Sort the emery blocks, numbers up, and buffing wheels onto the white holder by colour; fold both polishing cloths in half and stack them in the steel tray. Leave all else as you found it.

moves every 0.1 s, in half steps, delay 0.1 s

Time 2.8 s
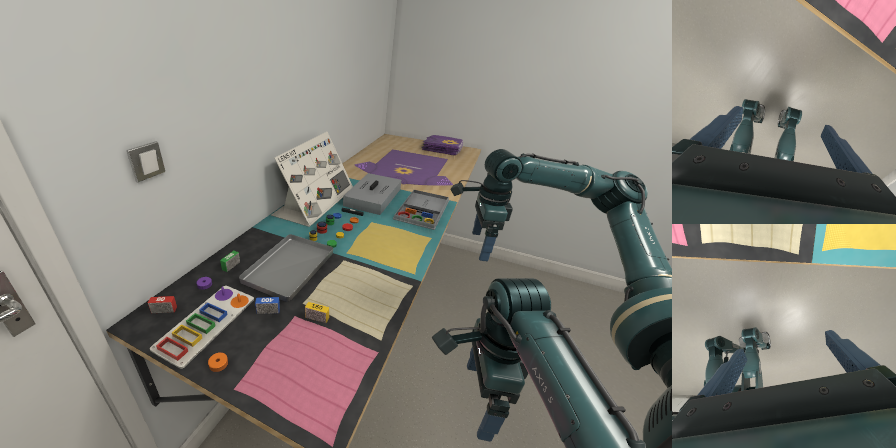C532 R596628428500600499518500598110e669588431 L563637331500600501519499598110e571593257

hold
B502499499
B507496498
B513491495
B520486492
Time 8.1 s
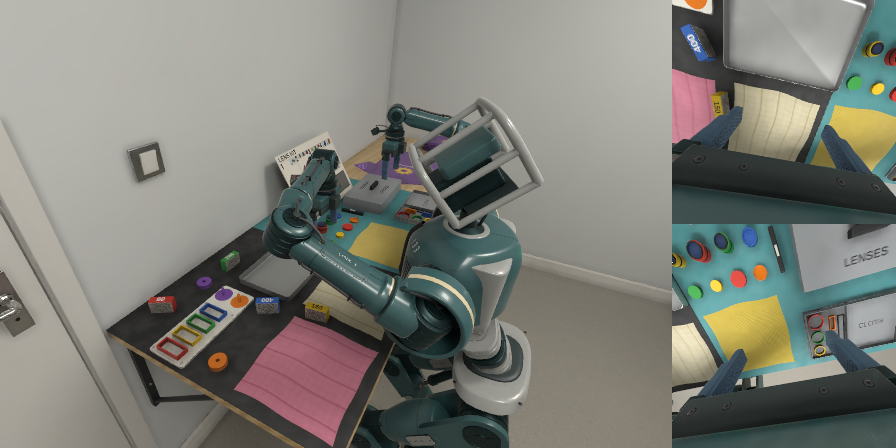C532 R553628547500600499546500589110e624588528 L494639460500600500545500589110e479594386

L495542416500492500500
L495542412500492500460e481516415
L495544412498492500460e487518415
L495544412498492500460e491522414
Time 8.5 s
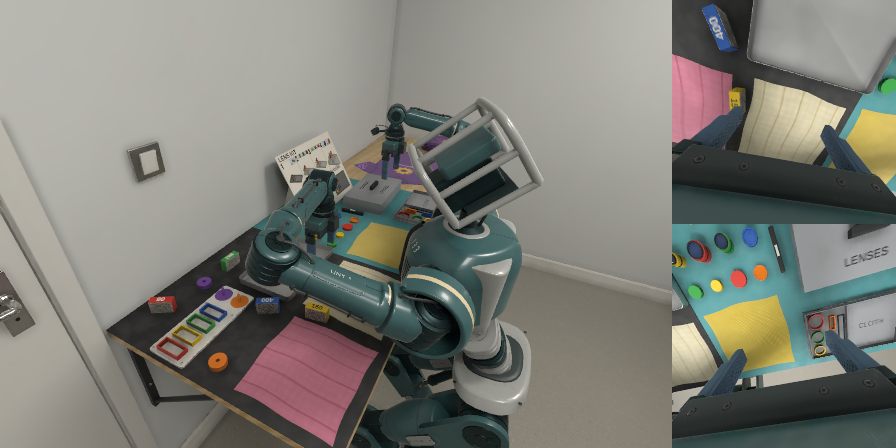C532 R553628547500600499546501589110e624588528 L493647443500600501540499592105e474598370

L495544412498492498460e495526412
L495540414500492498461
L496536426500492500500
L497528442498494500500
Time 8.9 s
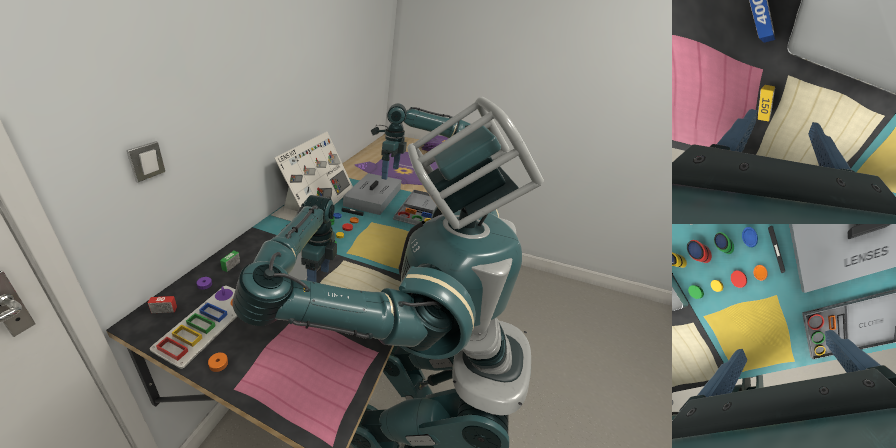C532 R553628547500600499546500589110e624588528 L492657424500600501534499594069e473603351

L499518466
L501508484
L500502496
hold
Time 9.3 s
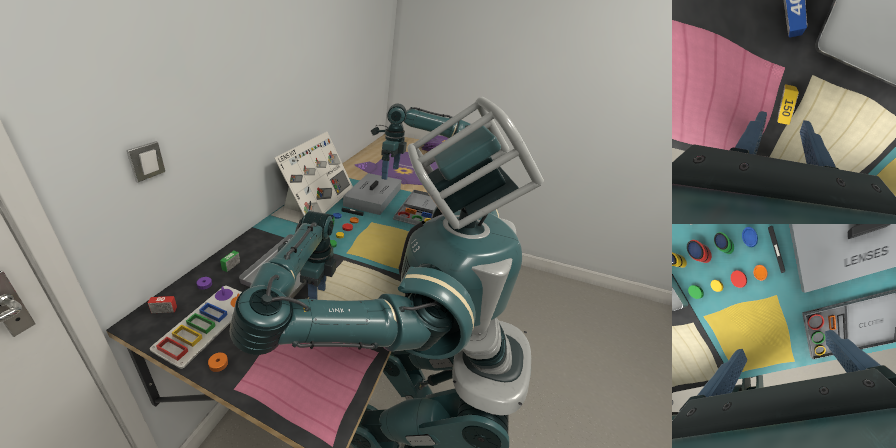C532 R553628547500600499546500589110e624588528 L492661416500600500532500595048e474606343

hold
hold
L498522504
L497546508500498500500
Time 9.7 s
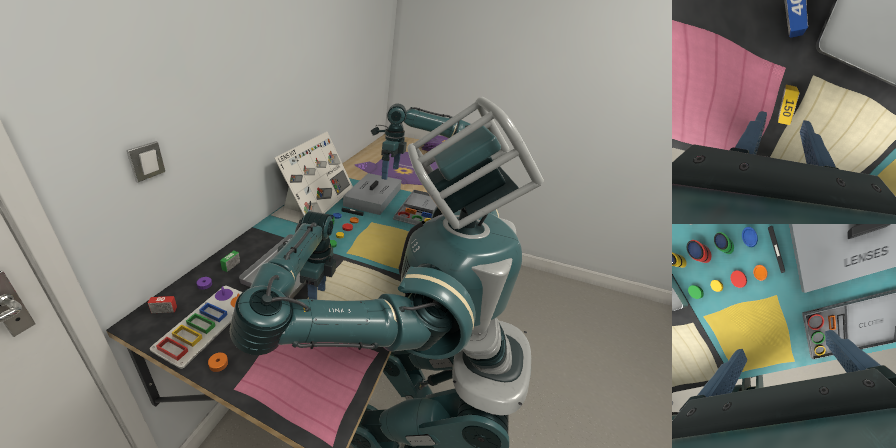C532 R553628547500600499546500589110e624588528 L491661416500600500532500595048e474606343

L497558510
L498558506
L500552504
L502542500e496512502
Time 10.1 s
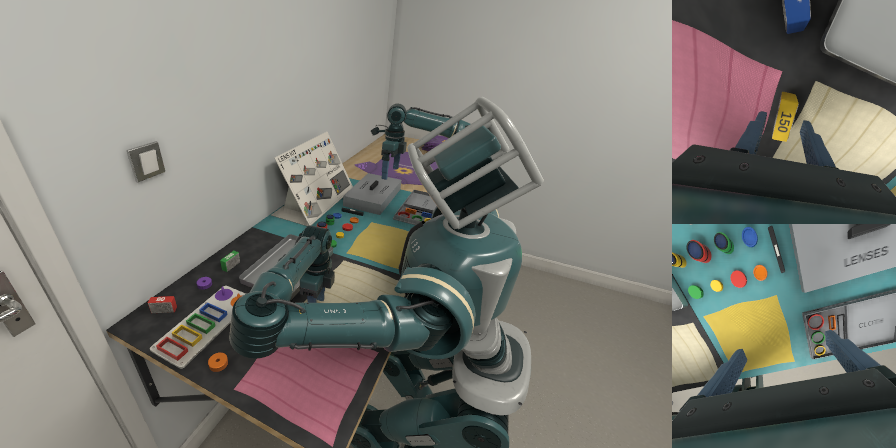C532 R553628547500600499546500589110e624588528 L491673417500600499531501595048e472611345

L500522500
L500506500
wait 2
L500500500500500500460
L500500500500500500460
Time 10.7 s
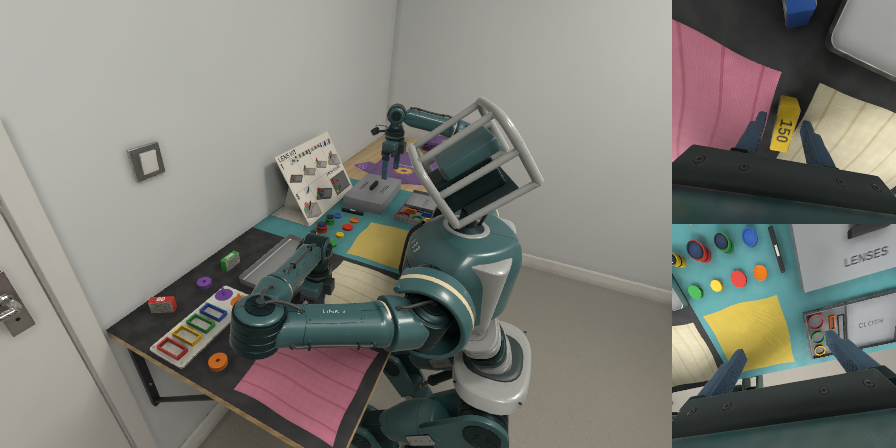C532 R553628547500600499546500589110e624588528 L491678417500600500531500595048e471613346

L500500500500500500460
L500500500500500500466
hold
hold
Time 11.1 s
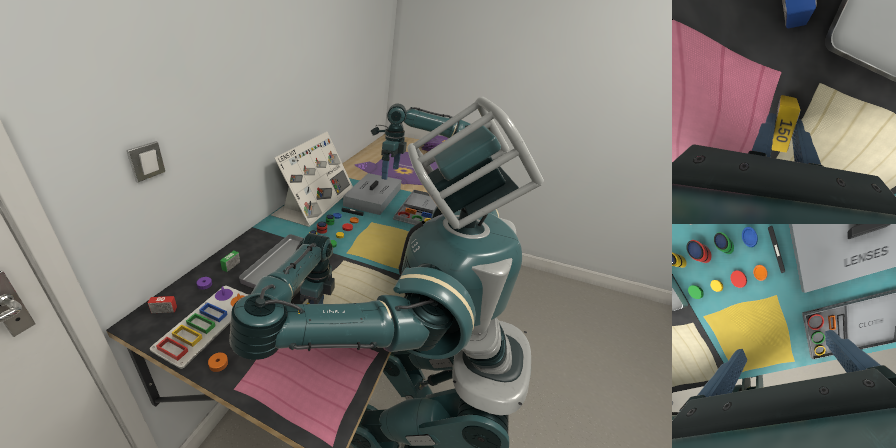C532 R553628547500600499546500589110e624588528 L491678417500600500531500595023e471613346

L500488500
L498466498
L488440497
L471422494
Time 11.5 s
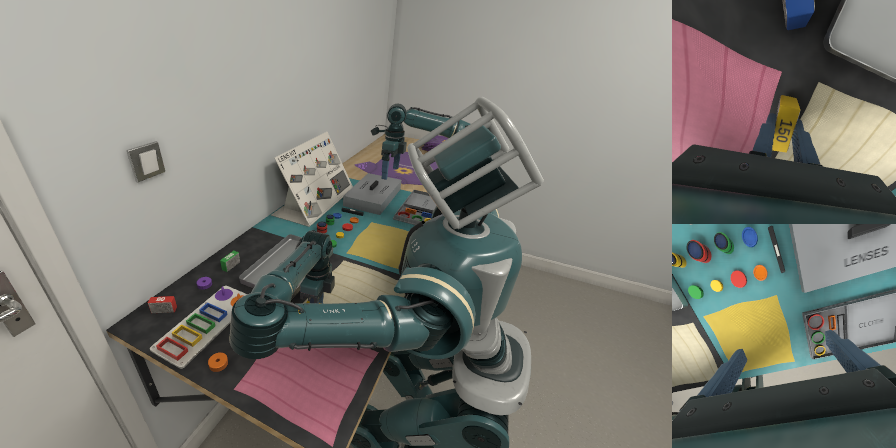C532 R553628547500600499546500589110e624588528 L491674417500600500531500595023e472612345

L447430486
L422456478500502500500
L406480476500506500500
L400496474500506500500
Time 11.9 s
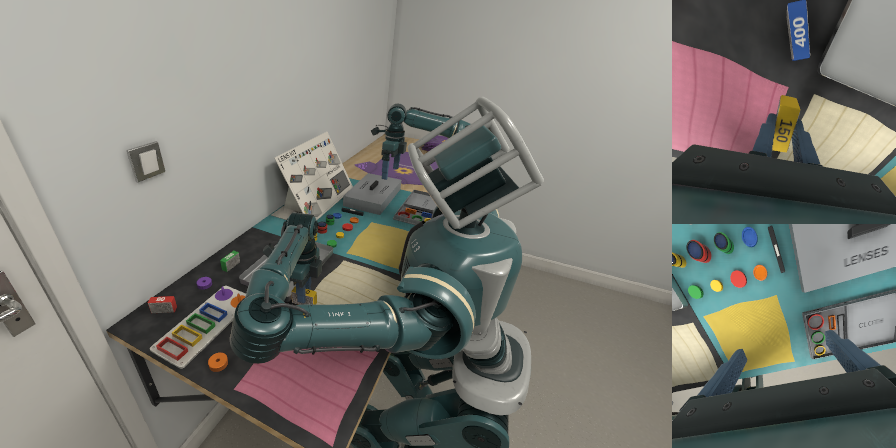C532 R553628547500600499546500589110e624588528 L480661414500600500532500595023e474609339

L398500474500506500500e505508484
L397502472500506502500e503504490
L397500472498506502500
L397502472498506502500
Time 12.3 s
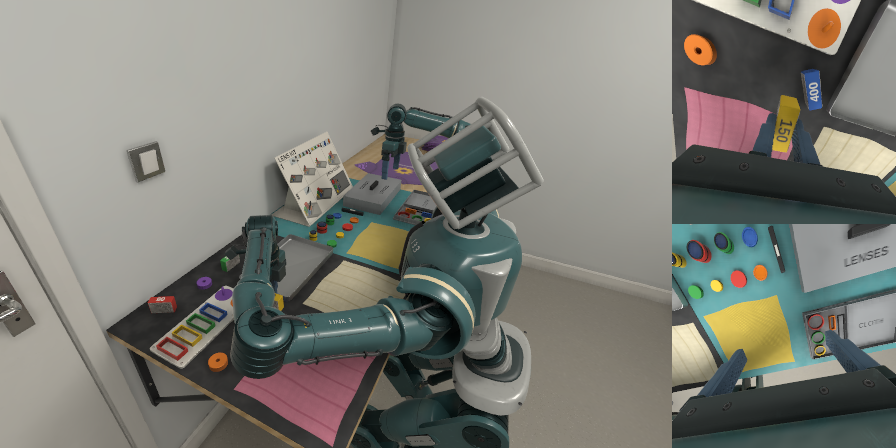C532 R553628547500600499546500589110e624588528 L459660409501600501536499593023e475611335

L398502474500506502500
L398502474500506502500
L398500474500506502500
L398502474500506502500
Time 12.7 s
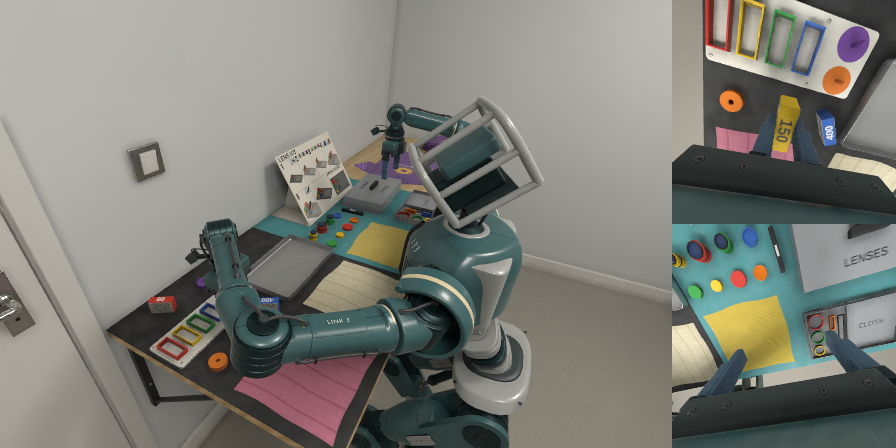C532 R553628547500600499546500589110e624588528 L437660403501600501540499591023e474613338

L398504476500506502500
L402512478e484502555
L422524482498504502500
L453538490
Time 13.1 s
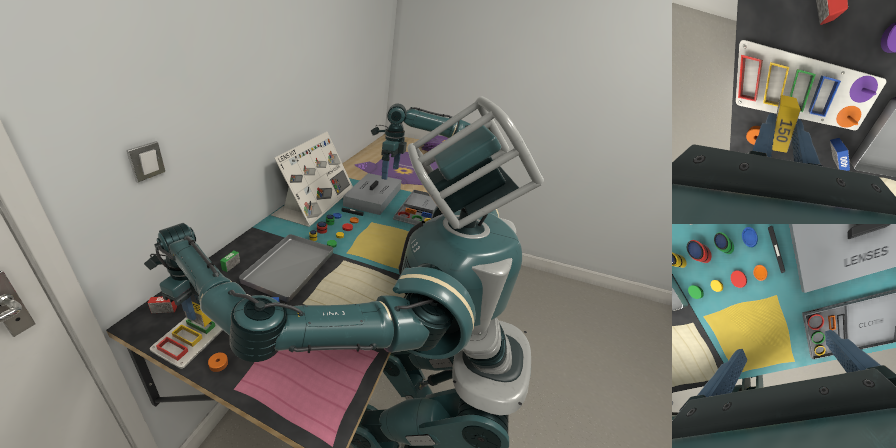C532 R553628547500600499546500589110e624588528 L415661397501600501544499590023e471614347

L478542496
L490528501
L496512500
L498504500
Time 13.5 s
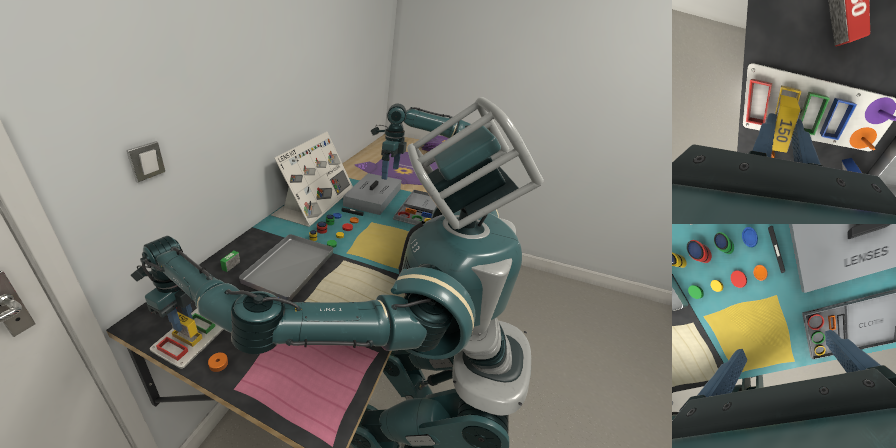C532 R553628547500600499546500589110e624588528 L409668395500600500545500589023e469617351

hold
hold
hold
L500510504
L498518506
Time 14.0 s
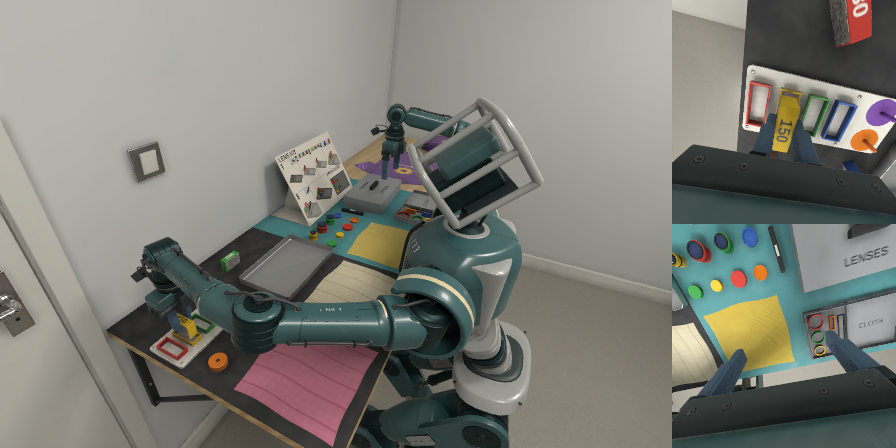C532 R553628547500600499546500589110e624588528 L408669395500600500545500589023e469617351

L498520504500498500500
L500518502
L502520502
L500522500
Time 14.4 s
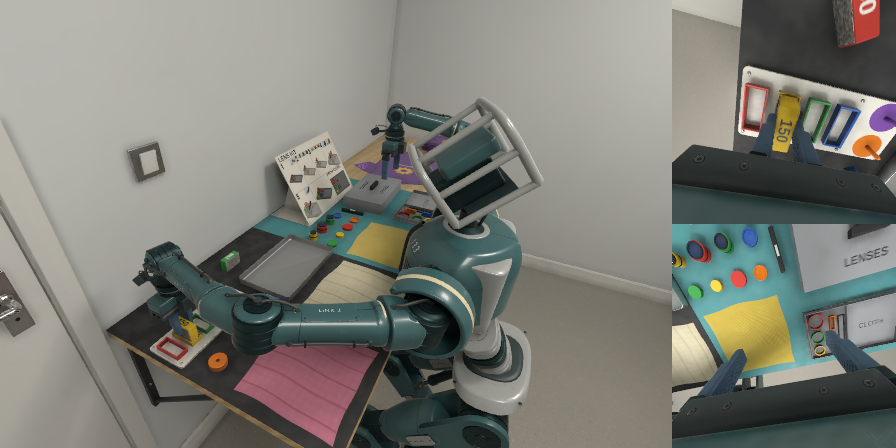C532 R553628547500600499546500589110e624588528 L408673396500600500544500590023e469619352

L500514500
hold
hold
L500504500500500498510
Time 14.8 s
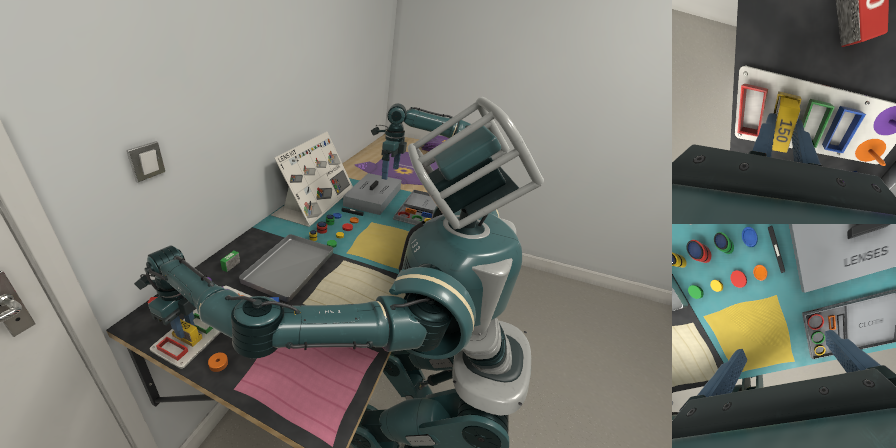C532 R553628547500600499546500589110e624588528 L408675396500600500544500590023e469620352

hold
L500502500
hold
L500496500
L500478500
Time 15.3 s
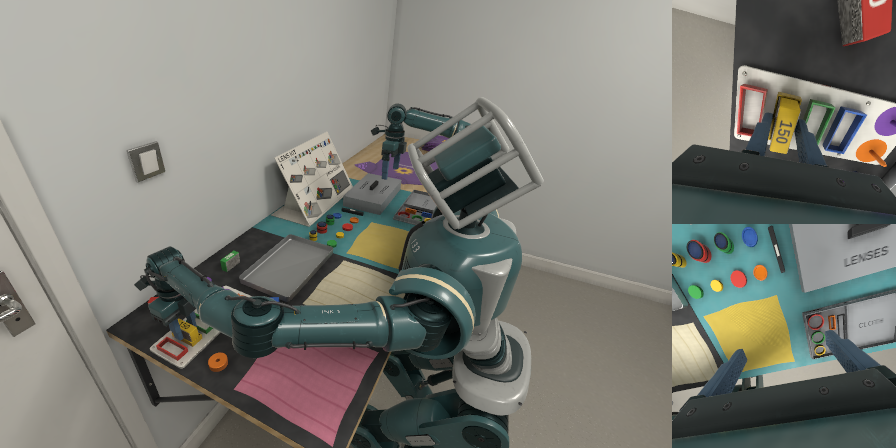C532 R553628547500600499546500589110e624588528 L408676396500600500544500590033e469621352

L502456498500500500535
L509434493500494500500e509466487
L523426482500486500500
L543448466500476500500
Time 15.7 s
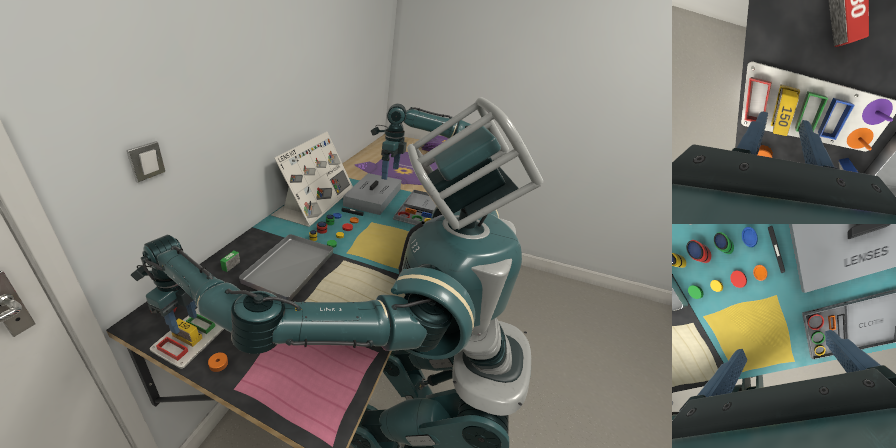C532 R553628547500600499546500589110e624588528 L410665395500600500541499591050e470617351

L563482455500468500500
L574504446500466500500
L576512444500468498500e537508409
L570518450500478498500e538510421
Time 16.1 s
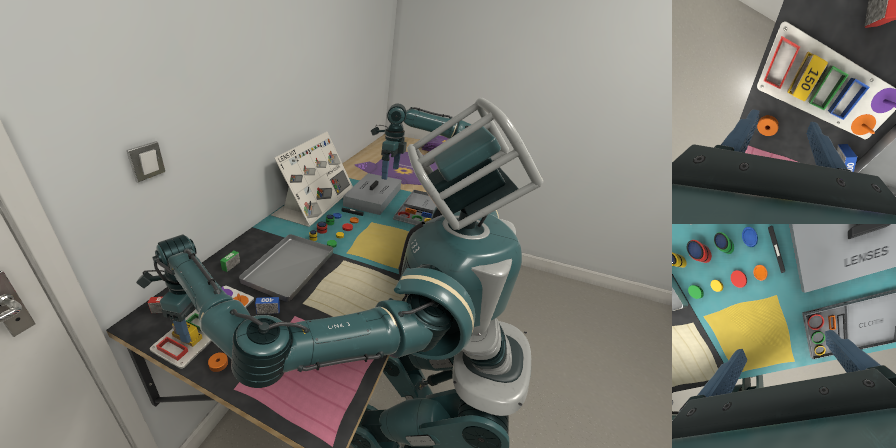C532 R553628547500600499546500589110e624588528 L423662386500600500520500598068e475614335

L557522459500488498500e533510439
L536518475
L515508489500498498500
hold
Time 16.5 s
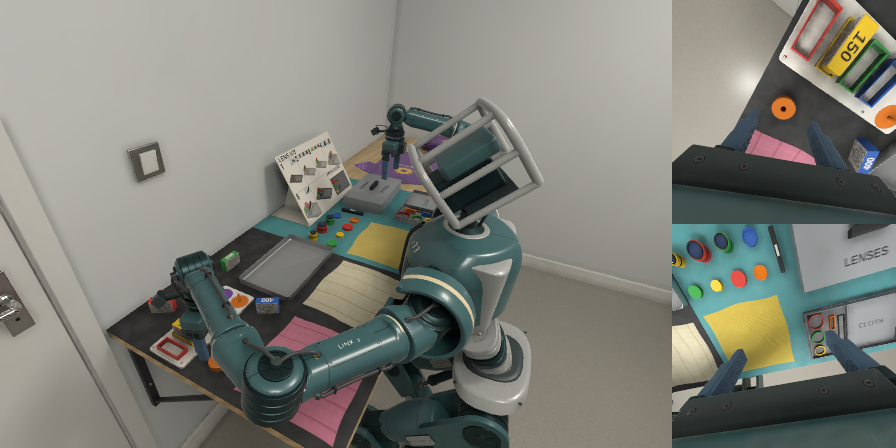C532 R553628547500600499546500589110e624588528 L433665378500600500512500599068e482616321

L502502498
hold
hold
L500522502
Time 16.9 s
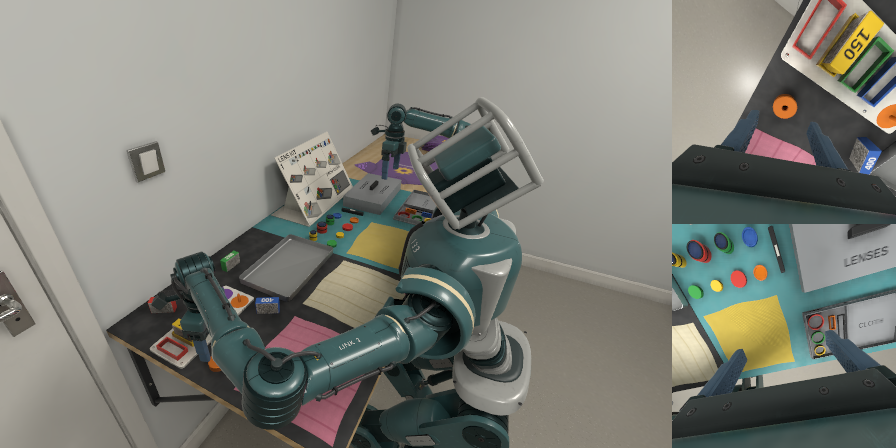C532 R553628547500600499546500589110e624588528 L434665378501600500512500599068e482616321

L500546502
L502562500498500502500
L502564500
L502554502
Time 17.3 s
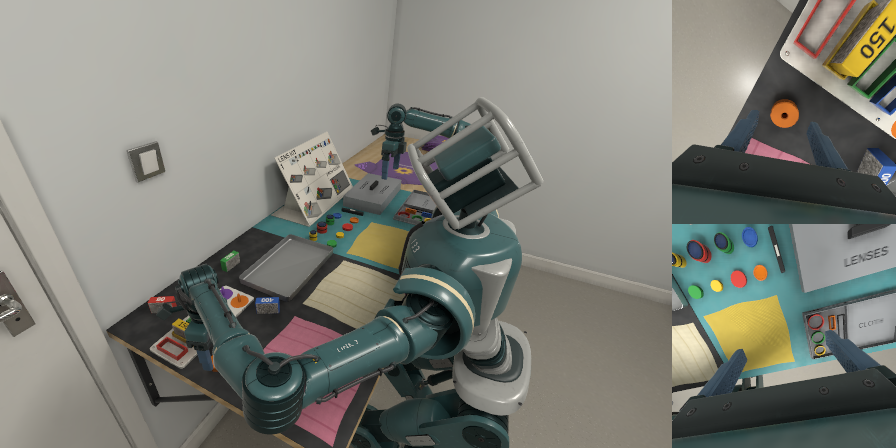C532 R553628547500600499546500589110e624588528 L434675378500600499512501599068e482619321

L500540500
L500522500
hold
hold
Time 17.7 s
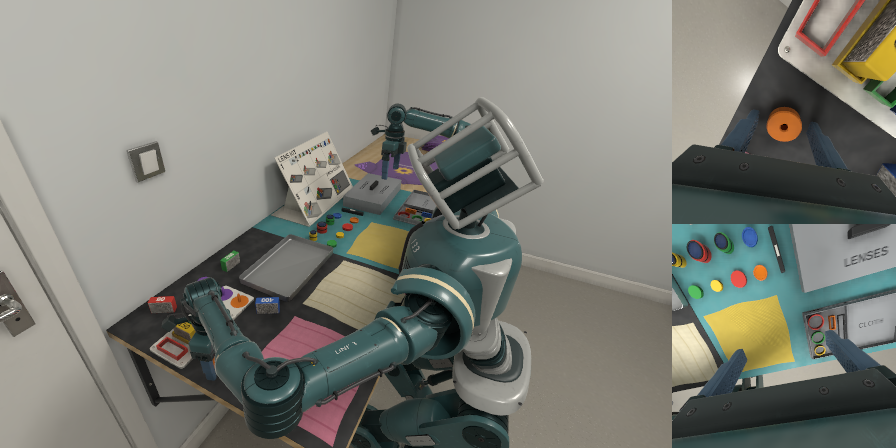C532 R553628547500600499546500589110e624588528 L434682378500600499512501599068e481622321

L500500500500500500460
L500500500500500500460
L500500500500500500460
L500500500500500500460
L500500500500500500460
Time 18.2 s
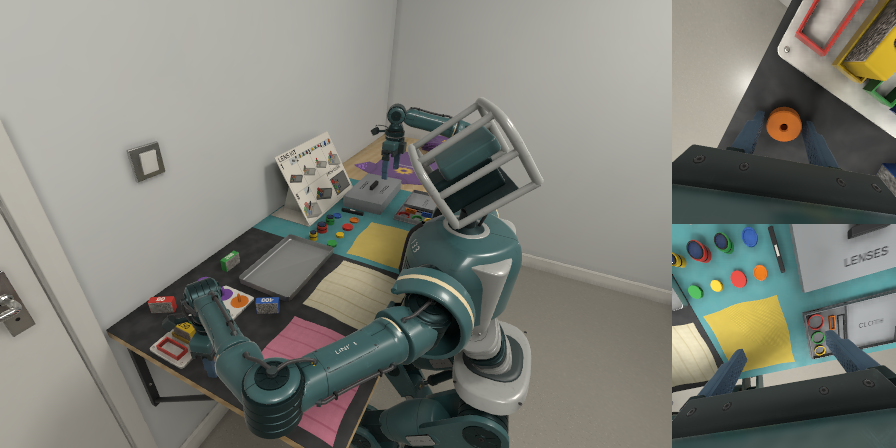C532 R553628547500600499546500589110e624588528 L434682378500600500512501599049e481622320

L500500500500500500490
L500496500500500500490
L500478500500500500490
L498456504
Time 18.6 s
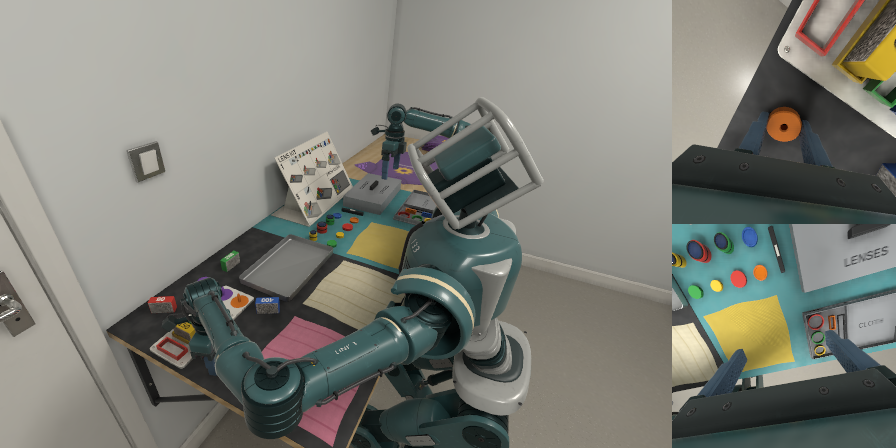C532 R553628547500600499546500589110e624588528 L434682378500600499512501599042e481622320

L499432516
L499424534e488468525
L499440562
L499466584
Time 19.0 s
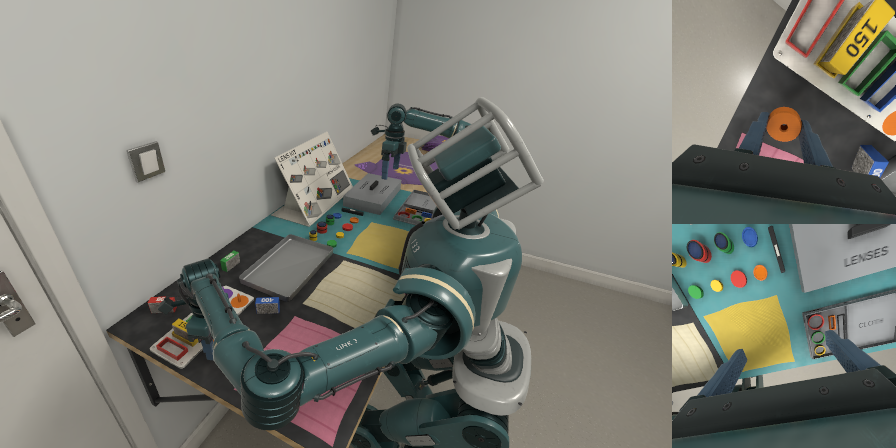C532 R553628547500600499546500589110e624588528 L434670382500600500512500599042e480618323

L498488596
L498496600
L498500602502500500500
L498502600e479492582
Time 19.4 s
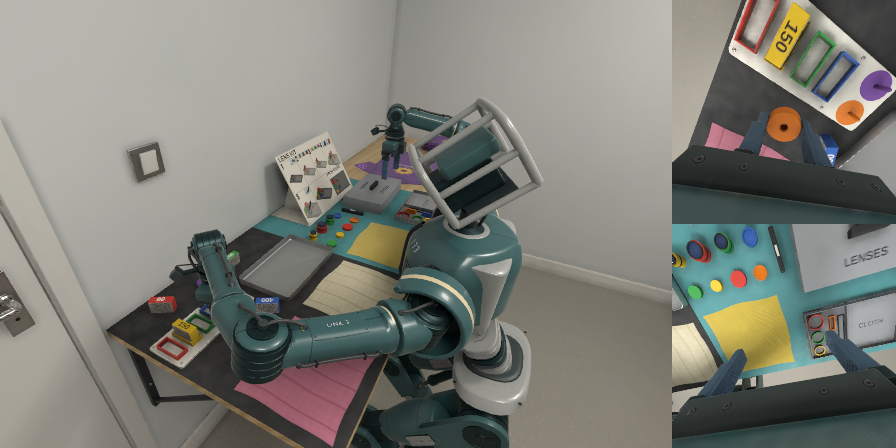C532 R553628547500600499546500589110e624588528 L433665401500600499512501599042e473614338

L500502600e483490588
L500504596e489494585
L500518574
L498528546
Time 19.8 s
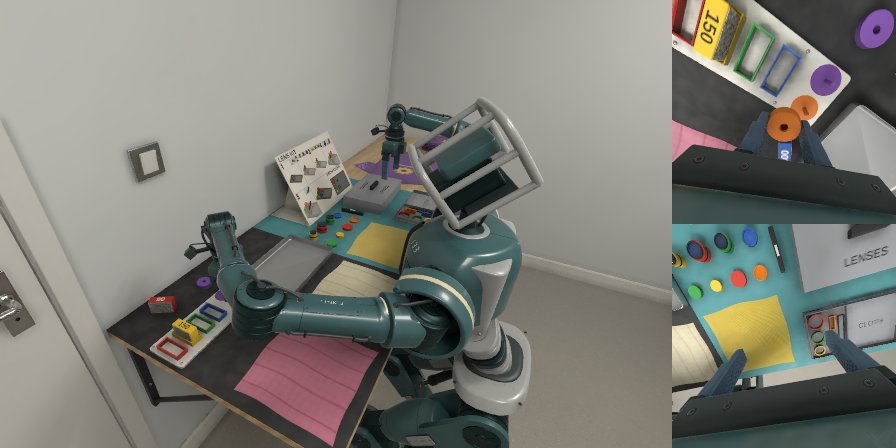C532 R553628547500600499546500589110e624588528 L433665423500600500512500599042e469613357

L498526524
L499514512
hold
L500502500
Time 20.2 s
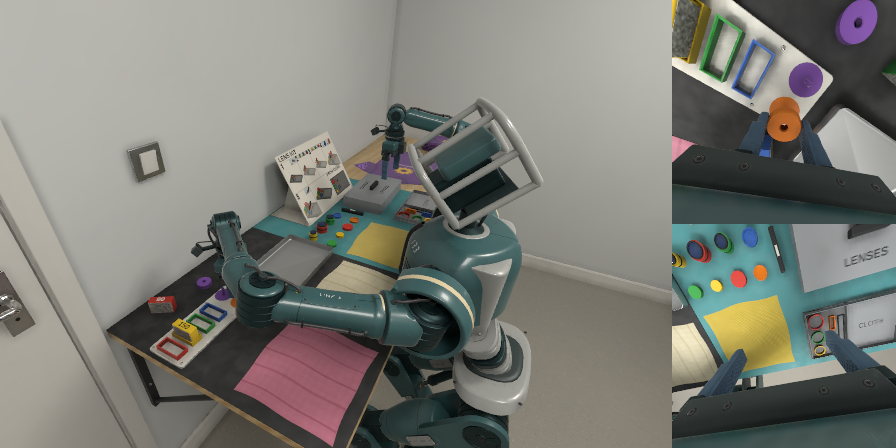C532 R553628547500600499546500589110e624588528 L433670430500600500512500599042e469615363

hold
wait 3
L504508500
L506516500
L504520500
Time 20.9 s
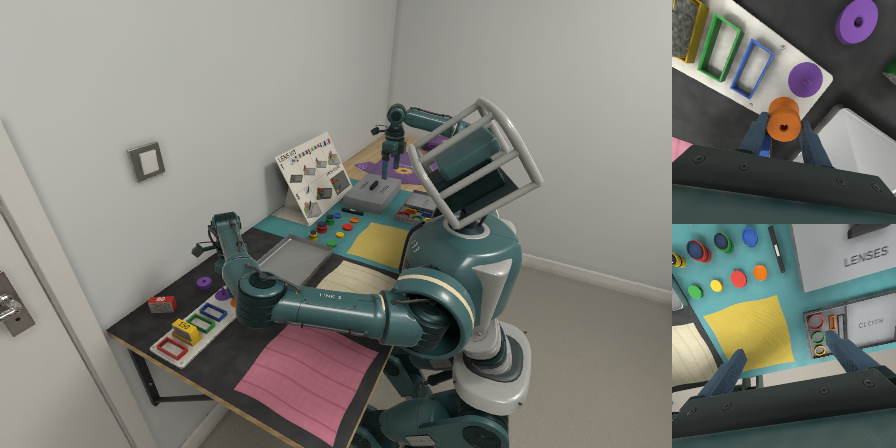C532 R553628547500600499546500589110e624588528 L433671430500600500512500599042e469615363

L500520500
L500524500
L502528500
L502528500
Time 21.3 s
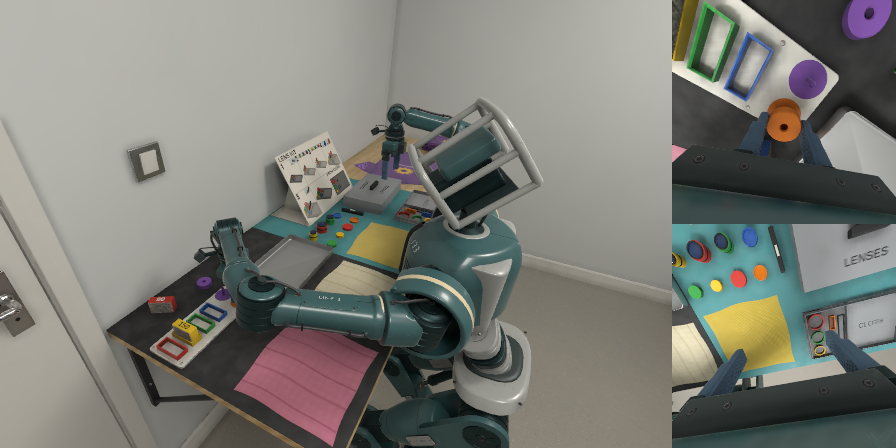C532 R553628547500600499546500589110e624588528 L434675430500600500512500599042e468617363

L500524500
L500516500
hold
hold
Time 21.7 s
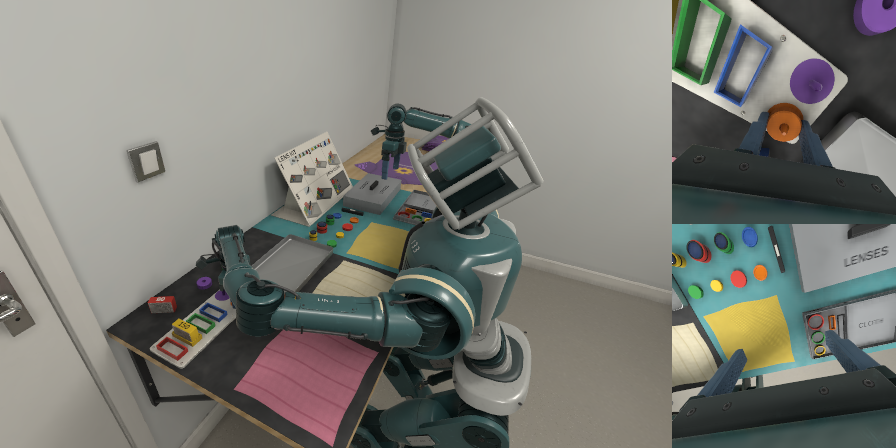C532 R553628547500600499546500589110e624588528 L434680430500600500512500599042e468620363

L500502500500500500514
hold
hold
hold
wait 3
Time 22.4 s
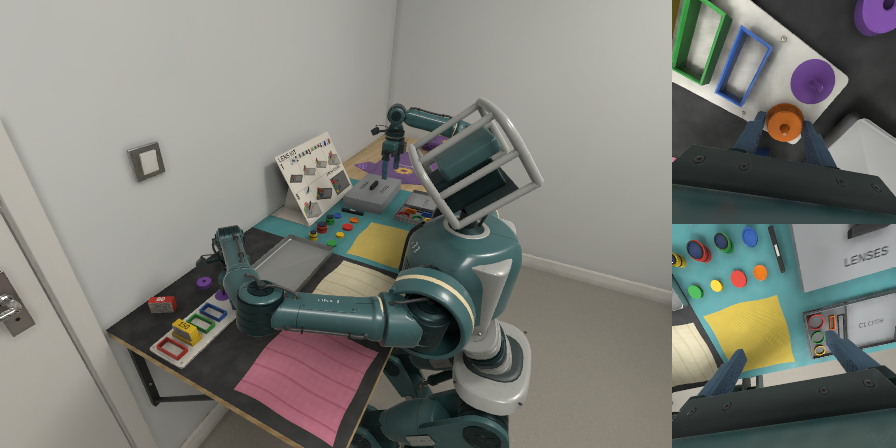C532 R553628547500600499546500589110e624588528 L434680429500600500512500599055e468620363

hold
L500490504
L500468504
L500440502e504466502
L500418498
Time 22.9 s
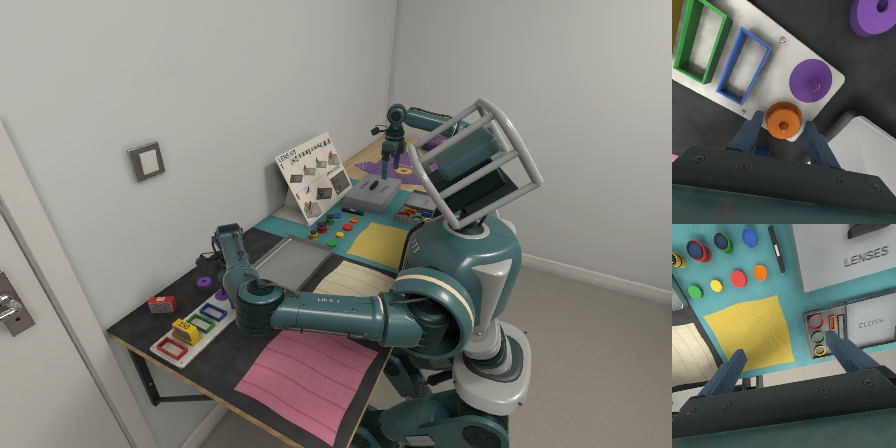C532 R553628547500600499546500589110e624588528 L434676430500600500512500599056e468617363

L514416495500496506500
L539436489501486516500
L563462481502478522500
L578486478502476526500
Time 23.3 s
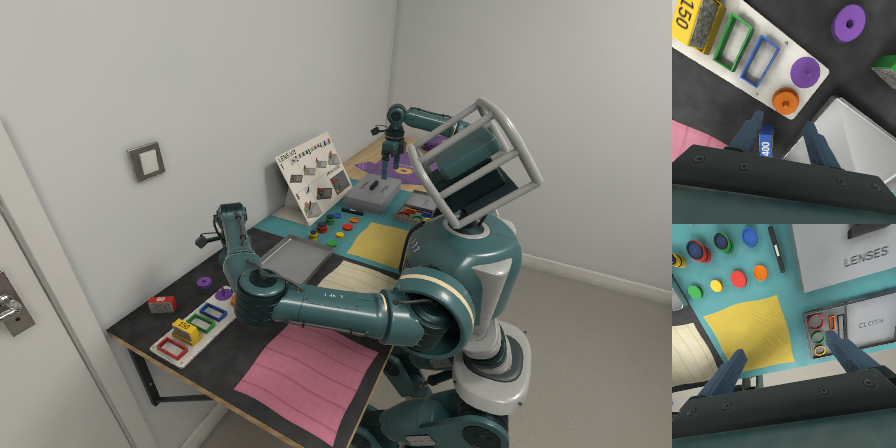C532 R553628547500600499546500589110e624588528 L438662429495600500507500600056e470610359

L580504477500482522492e511482459
L575516480499490512500e508488471
L555518486500494504500e505496482
L529514492
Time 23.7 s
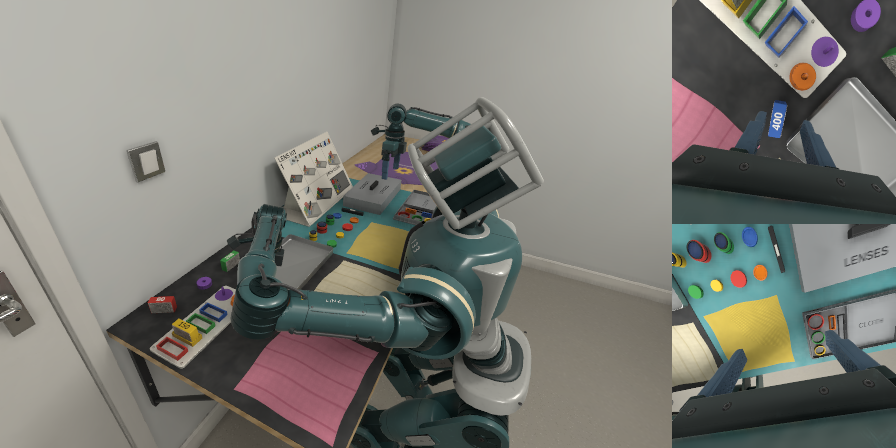C532 R553628547500600499546500589110e624588528 L454661424479598499494500600048e472606350

L510506497
hold
hold
L500522498
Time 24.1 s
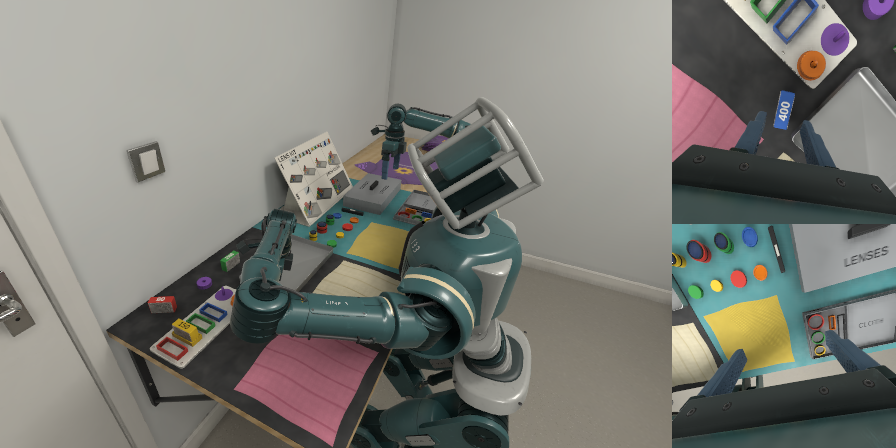C532 R553628547500600499546500589110e624588528 L458663423479598499493499600048e472607348

L500542498498498498500
L496554496
L494552498
L494546498
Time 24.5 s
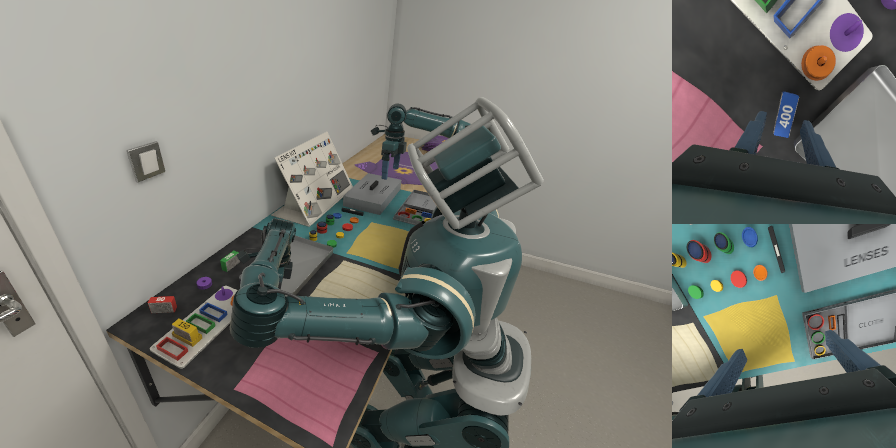C532 R553628547500600499546500589110e624588528 L457672422480598498492501600048e471610349

L494536498
L494520500
L498506500
hold
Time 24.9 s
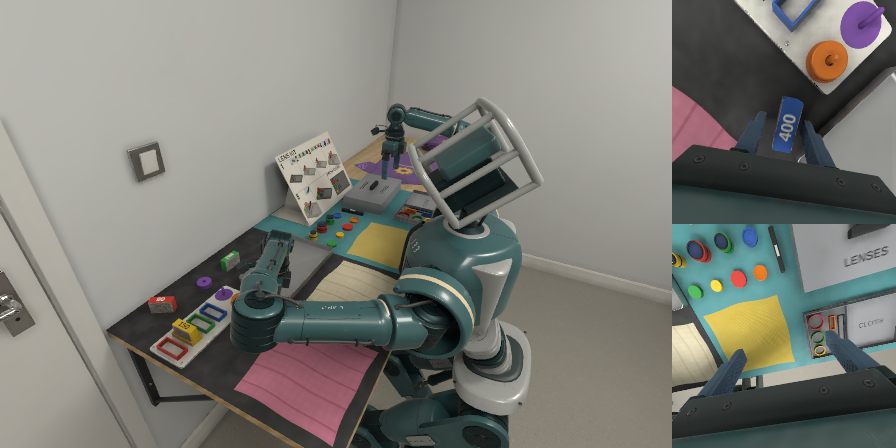C532 R553628547500600499546500589110e624588528 L456678422480598498492501600048e470614349

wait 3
L500500500500500500460
L500500500500500500460
L500500500500500500460
L500500500500500500462
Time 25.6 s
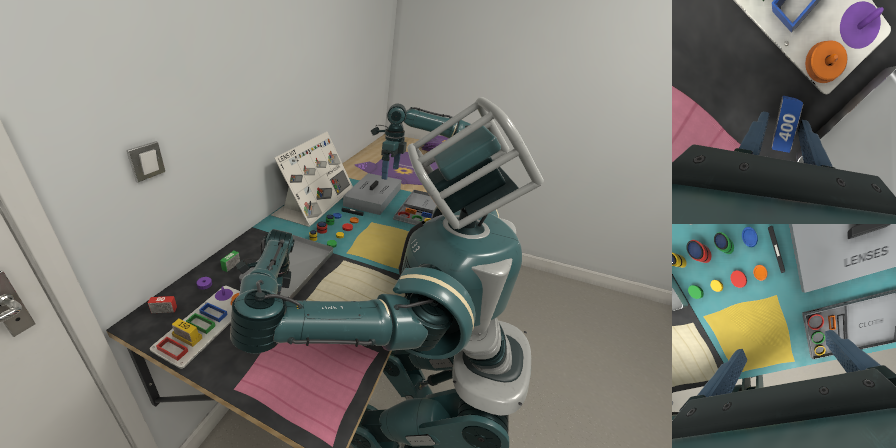C532 R553628547500600499546500589110e624588528 L456678422480598498492500600038e470614349

hold
hold
hold
hold
L500488500
